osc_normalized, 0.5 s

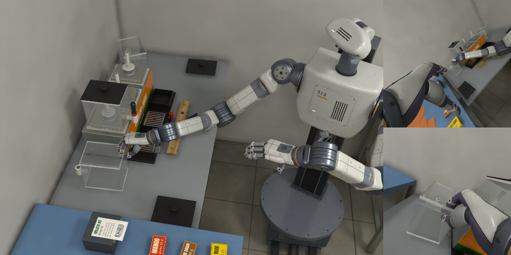R 626 -662 170, 40 -35 -85, 33 -81 49, 0, tips 15 37 124, 24 52 125, 7 51 124, -11 43 56, -22 42 51. L 573 -89 458, 0 -36 -93, 0 93 -36, 96, tips 15 12 123, 21 -106 124, 4 -106 125, -13 -107 122, -28 -104 102. Base. Camera 1433 153 1527, -59 -35 -73, -52 85 1

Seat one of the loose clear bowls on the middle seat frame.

[-0.542, 0.435, 0.016, 0.021, 0.023, 0.442, 1.00, 0.000, 0.000, 0.000, 0.000, 0.000, 0.000, -0.002, 0.007, 0.008, 0.000, 0.000, 0.000, 0.000, 0.000, 0.000, 0.000, 0.000, 0.000, 0.000, 0.000, 0.000, -1.00, 0.000, 0.000, 0.000, 0.000, 0.000, 0.000, 0.000, 0.000, 0.000, 0.000, 0.000, 0.000, 0.000, 0.000, 0.000, 0.000, 0.000, 0.000]
